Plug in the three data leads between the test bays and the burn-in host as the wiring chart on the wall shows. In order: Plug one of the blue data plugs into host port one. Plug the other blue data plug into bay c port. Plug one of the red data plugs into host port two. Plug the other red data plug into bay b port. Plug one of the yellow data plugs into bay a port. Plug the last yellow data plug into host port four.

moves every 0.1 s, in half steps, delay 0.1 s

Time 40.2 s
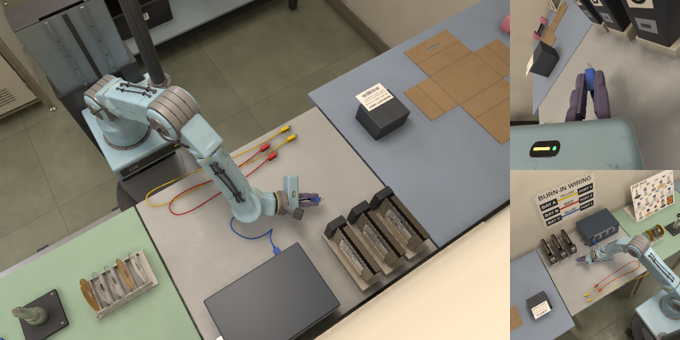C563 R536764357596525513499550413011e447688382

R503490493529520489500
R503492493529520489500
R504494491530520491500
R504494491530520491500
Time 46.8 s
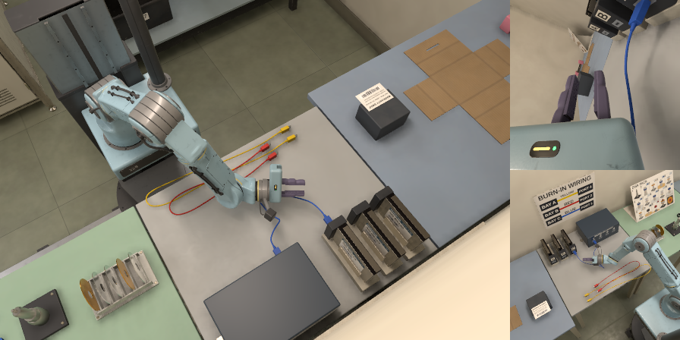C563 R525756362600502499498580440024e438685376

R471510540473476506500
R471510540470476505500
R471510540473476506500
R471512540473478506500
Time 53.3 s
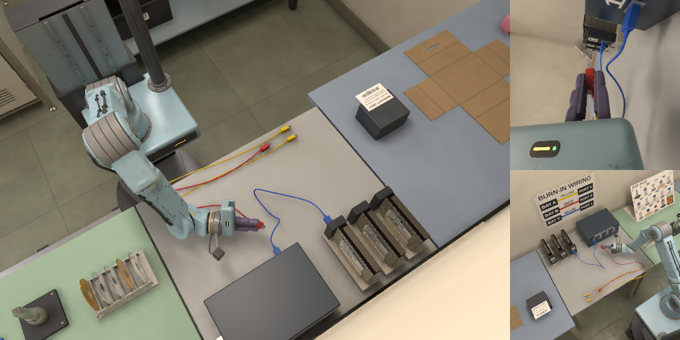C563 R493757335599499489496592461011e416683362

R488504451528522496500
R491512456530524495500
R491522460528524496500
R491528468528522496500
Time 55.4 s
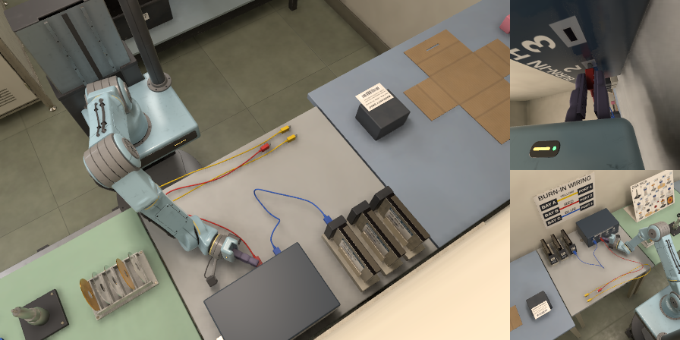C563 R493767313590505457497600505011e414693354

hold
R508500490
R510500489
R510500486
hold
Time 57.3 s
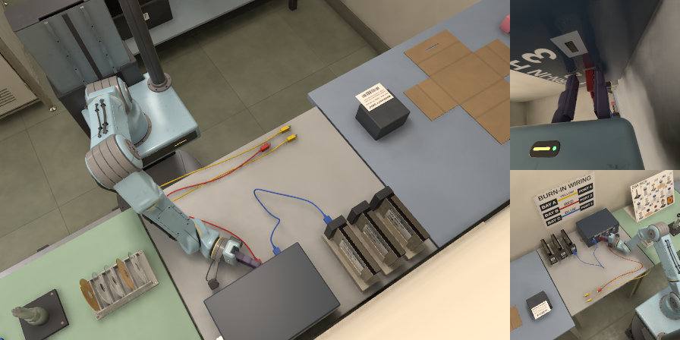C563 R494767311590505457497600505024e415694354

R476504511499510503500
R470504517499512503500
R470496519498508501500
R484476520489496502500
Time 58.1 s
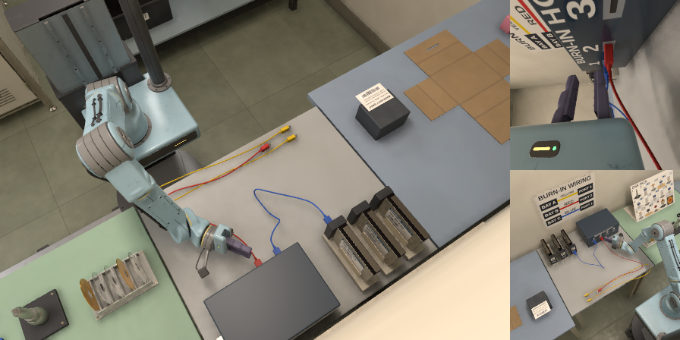C563 R488759319592501461494599487024e412686358

R506478543473476506500
R505488549472476504500
R506496553470476505500
R506500558470476505500
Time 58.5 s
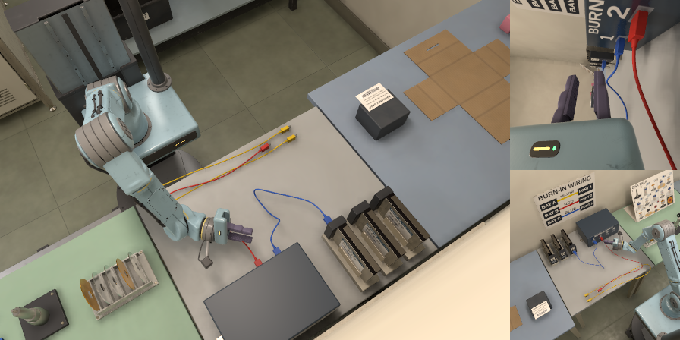C563 R489755328597498478494593465024e413682361

R506502562473476506500
R508504564473476506500
R507506567470476505500
R506506569472476504500
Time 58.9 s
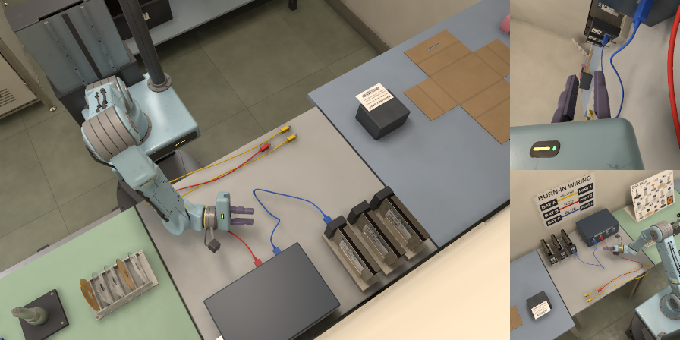C563 R491756342600499496498583444024e416681364

R506508569473476506500
R507510571471476507500
R508510573471476507500
R507510574473476506500
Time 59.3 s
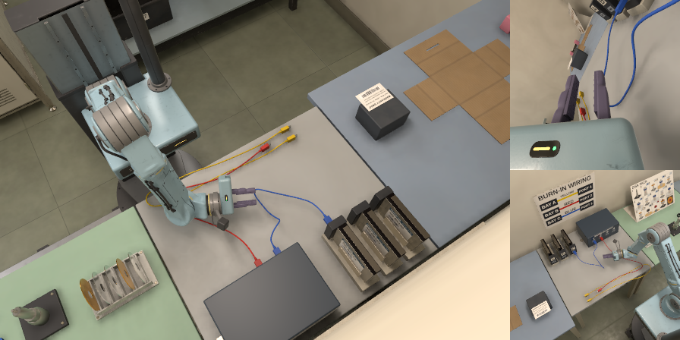C563 R492758358599505513506569428024e421679369

R505512571472476504500
R505512571470476505500
R505510568471476507500
R505508568473476506500
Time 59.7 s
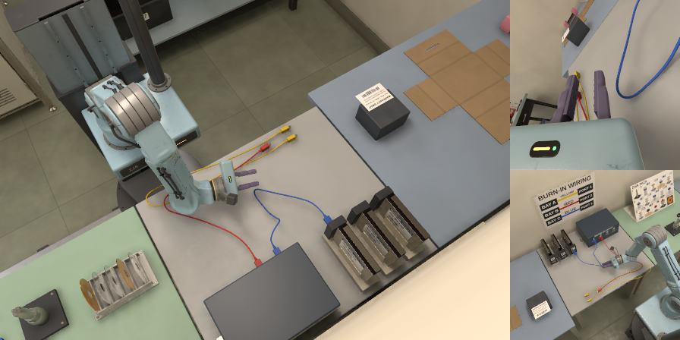C563 R494760374595513529518552416024e428676376

R505508563473478506500
R504508559471478507500
R503510557471476507500
R503514553473476506500
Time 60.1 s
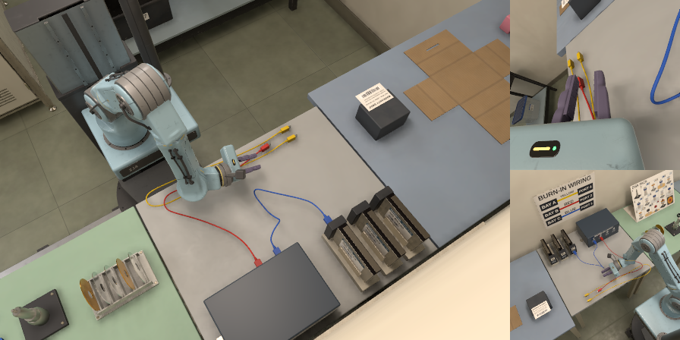C563 R495762387588525540531533411024e433672385

R501514547473478506500
R502514544470476505500
R500516538470476505500
R500516531471476507500
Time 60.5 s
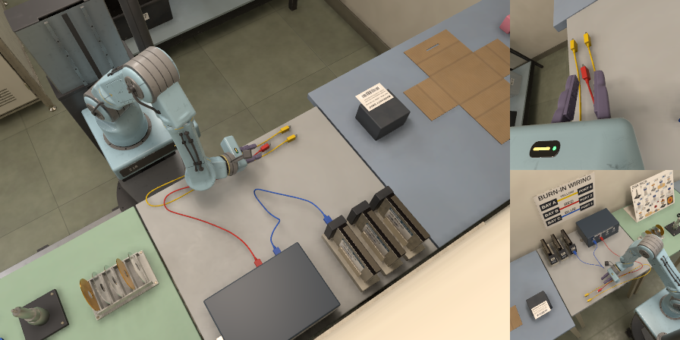C563 R495765398579538548546515413024e437670394

R499512524473478506500
R499508517477482505500
R498506508483486504500
R499502503489492502500
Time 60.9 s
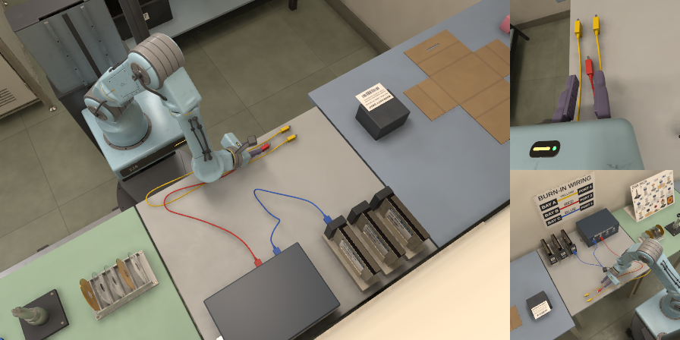C563 R495768402570550551559501419024e440668402

hold
hold
hold
R507508507501504502500
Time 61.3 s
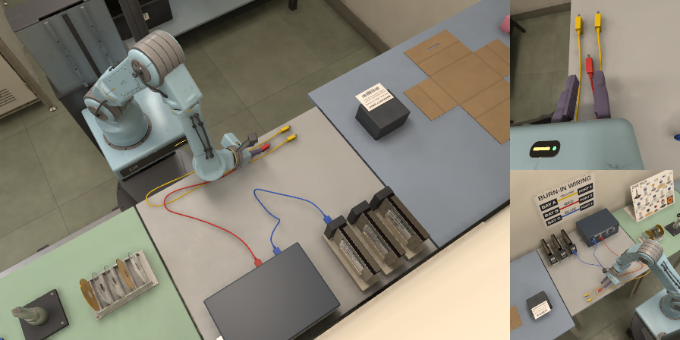C563 R495768403568552551561499420024e440667404

R515516516501506502500
R521524522501506502500
R520528520501506502500
R518528517
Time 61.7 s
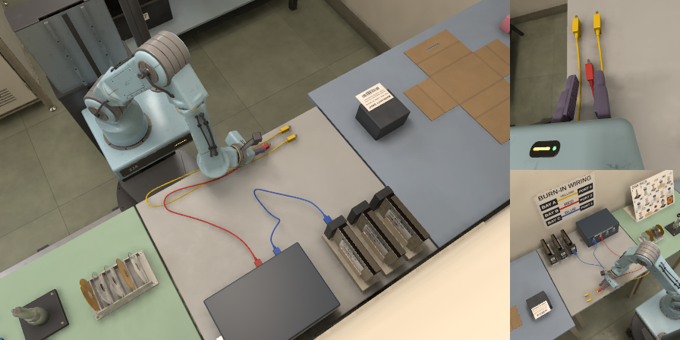C563 R499772406569553549557501418024e443669405

R515526512
R512520507
R505512504500500500495
R500506504
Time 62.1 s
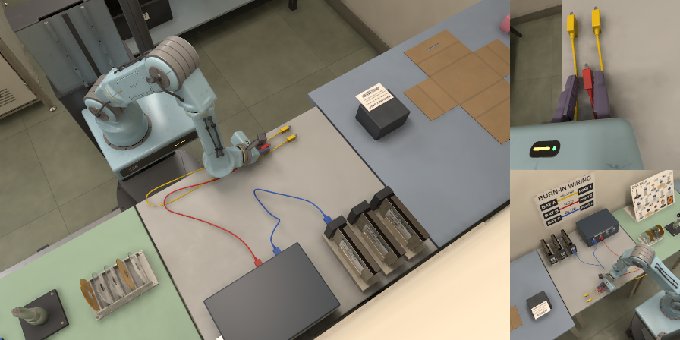C563 R501777408570553548557501418024e447673405

R498502504
hold
hold
R500500500500500500481
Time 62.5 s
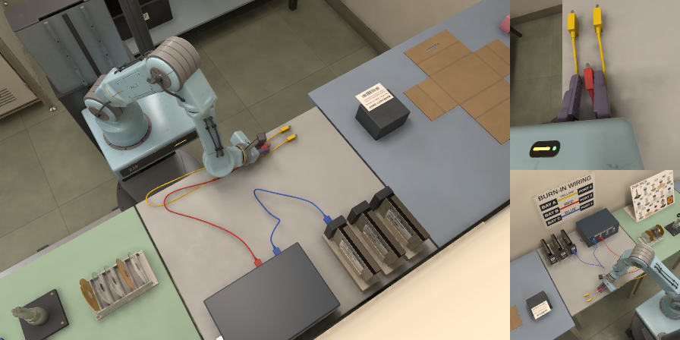C563 R501777409570553548557501418019e448674405

hold
hold
hold
hold
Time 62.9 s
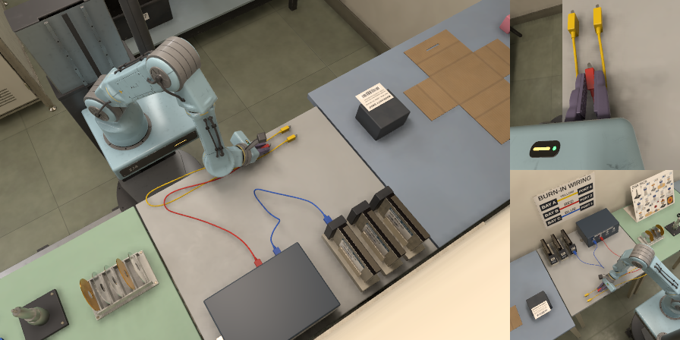C563 R501777409570553548557501418011e448674405

hold
R503488498509506499500
R507476496517512496500
R512468492523518495500
R517464489526522496500
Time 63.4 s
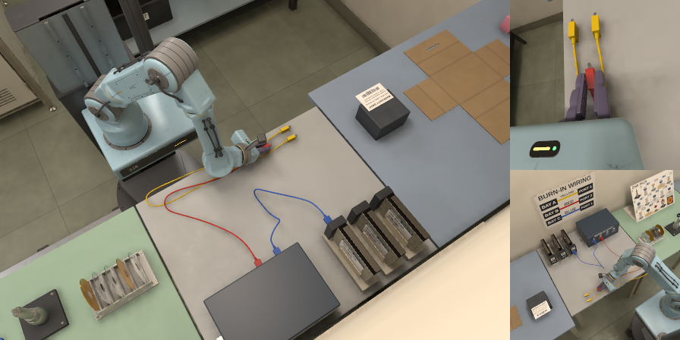C563 R502775408572549548553506415011e446673404

R523466483528522496500
R525472479530522495500e493504478
R529480475529522493500
R533484474529522493500
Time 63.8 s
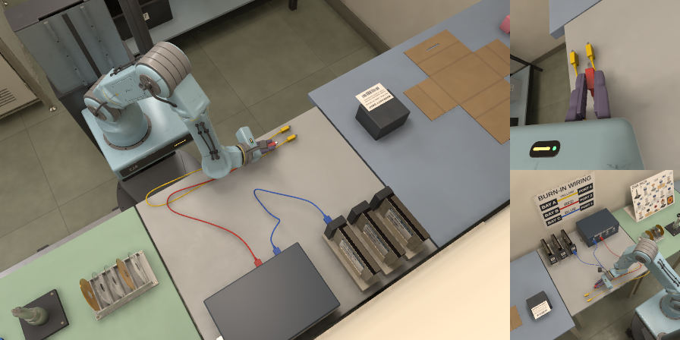C563 R506767405582537545539523411011e443672399

R536488470529522493500
R538488466529522493500
R540488465529522493500
R543486463530524495500
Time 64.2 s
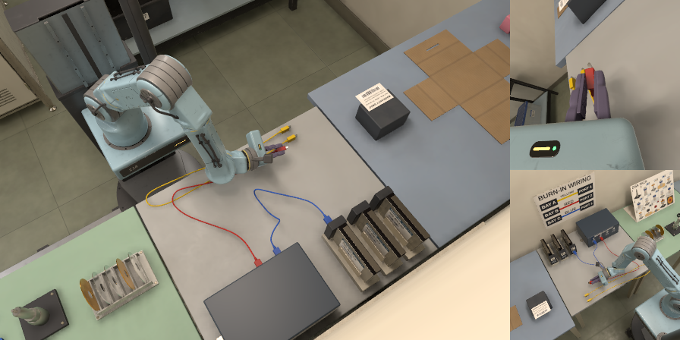C563 R514764399590524537525541412011e443676393

R545488462528522496500
R545488462527522494500
R545490459529524493500
R545492459529522493500
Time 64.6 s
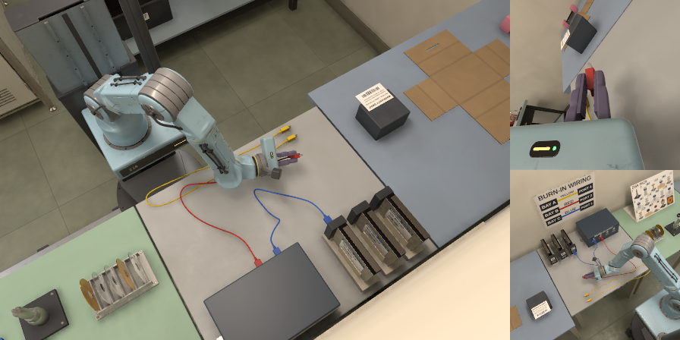C563 R524761390596513525513559420011e444680387

R545492459528522496500
R545492459528524496500
R544490460529524493500
R542490461527522494500
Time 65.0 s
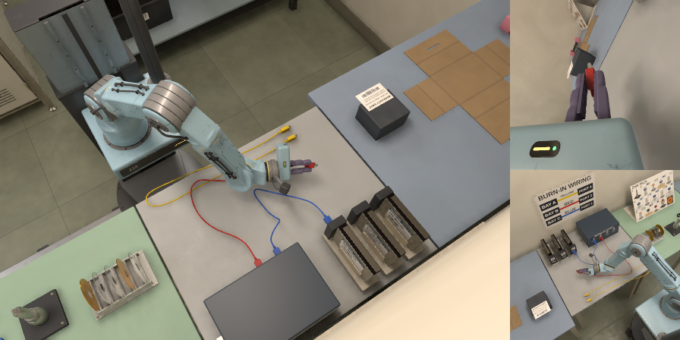C563 R534759381599505510503575434011e446685383

R542488461528522496500
R540488463528522496500
R537488462527522494500
R537486465529524493500
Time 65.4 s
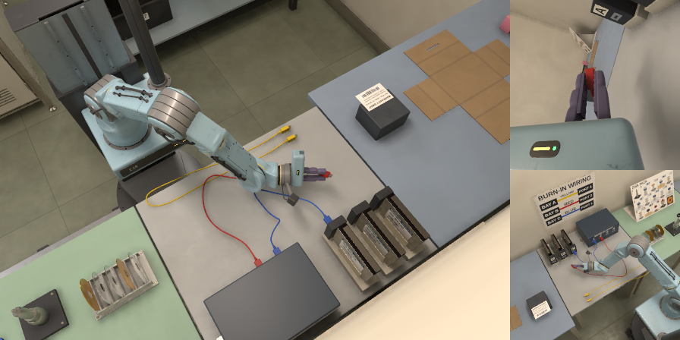C563 R543757372600501494497588452011e447689382

R535490469530524495500
R529492472528522496500
R526496474527522494500
R524502478527522494500
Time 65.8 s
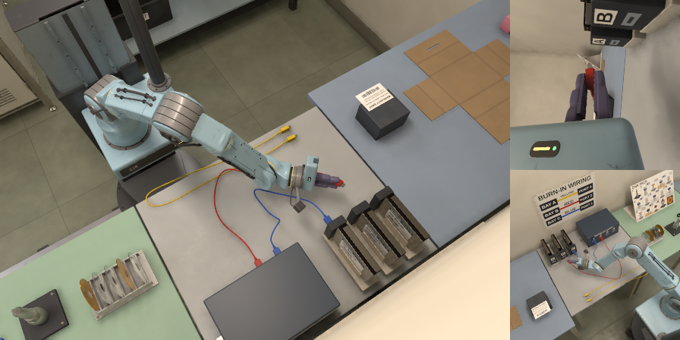C563 R550755365597500477494596474011e450692382

R519508481528524496500
R514510484528522496500
R510510489523518495500
R505510492517514496500
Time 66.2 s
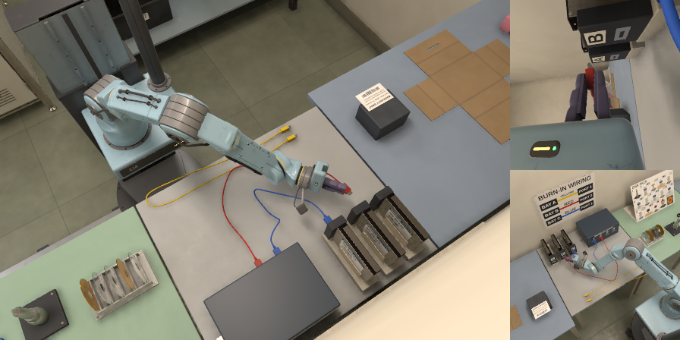C563 R555756361592503462496600496011e452695383

R501506497509508499500
hold
hold
R502502499
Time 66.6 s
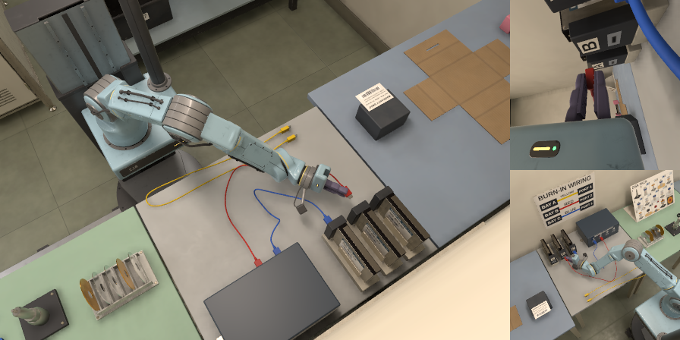C563 R555757359590505456497600505011e454696383

R504516495
R508532490
R510538486
R508536486
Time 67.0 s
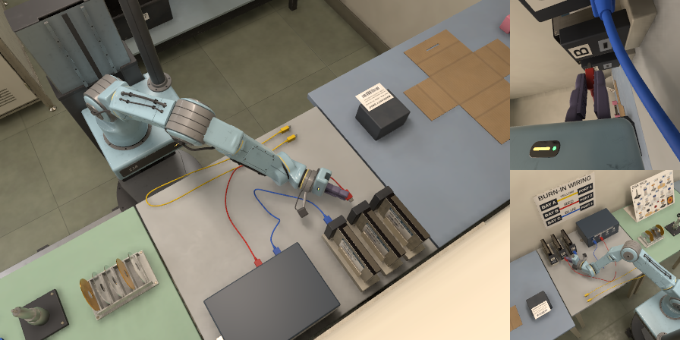C563 R556762358590505456497600505011e455699383

R508528486
R509518487
R507508488
R507502488
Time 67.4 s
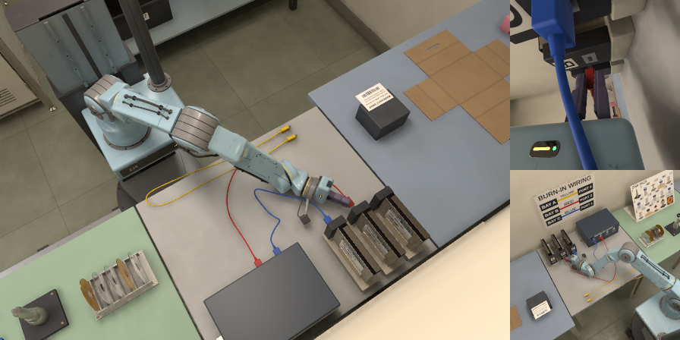C563 R558767355590505456497600505011e457705381

R507500488
R507500488
R508500486
R508500483
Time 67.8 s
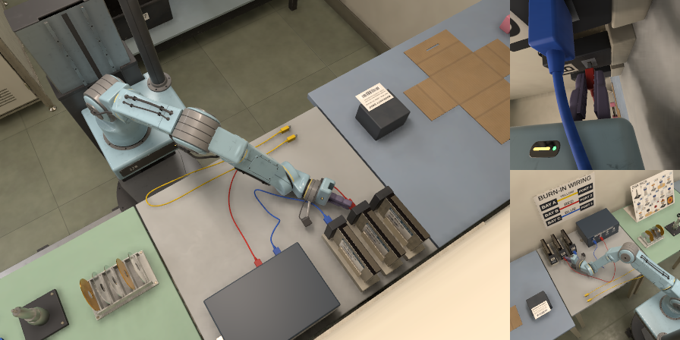C563 R559767354590505457497600504011e457706381

R510500482
hold
R510500479
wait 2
R508500479
R508500479500502500500
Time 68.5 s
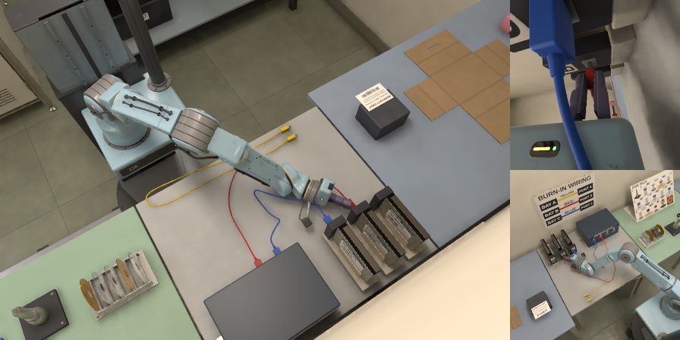C563 R559767354591504458497600504011e457706380

R509500477
hold
R509500477500504500500
hold
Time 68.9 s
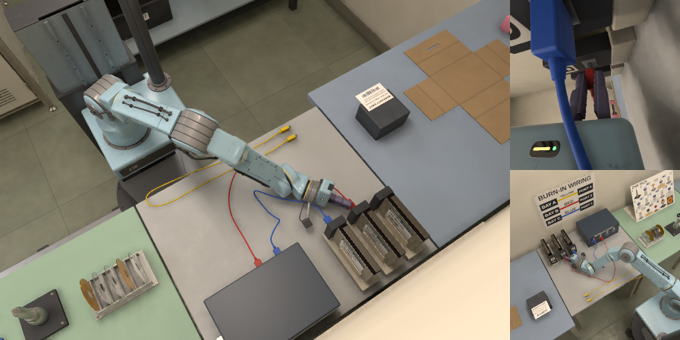C563 R559767354591504459497600504011e457706380

hold
R498502501500504500500
R497500502
R498498504
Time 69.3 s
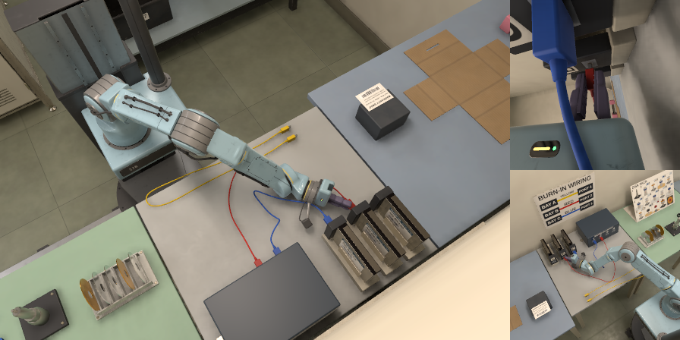C563 R559767353591504458497600504011e457706380

hold
hold
hold
hold
hold
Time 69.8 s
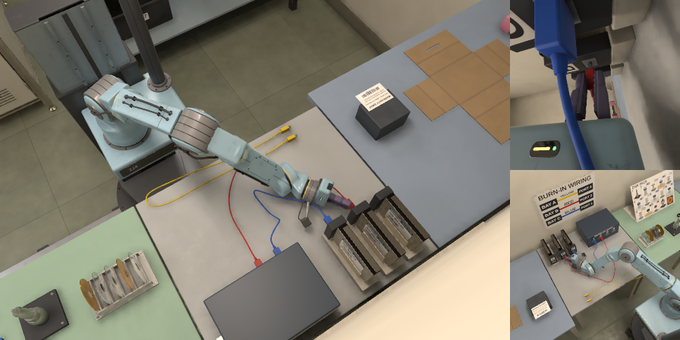C563 R558767354591504458497600504011e457706380

R501500502503504501500
R506500501503506501500
R508500497
R506500491
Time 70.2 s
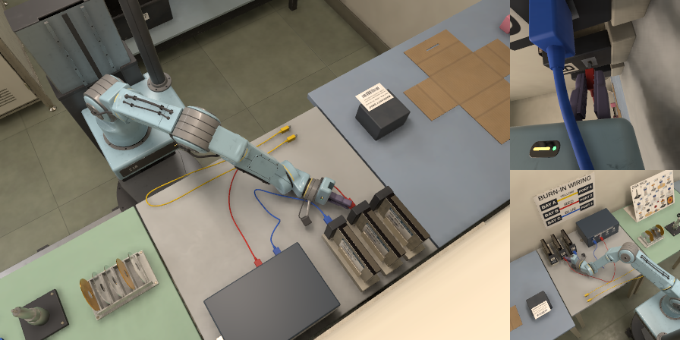C563 R559767354589505456497600505011e457705381

R506500487
R508500483
R510500482
R509500480
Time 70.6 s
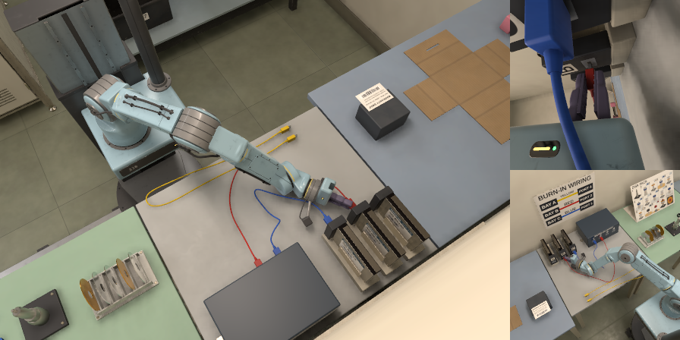C563 R560767354590505457497600505011e458706381

hold
R509500477
hold
R509500477500502500500
hold
R508500476
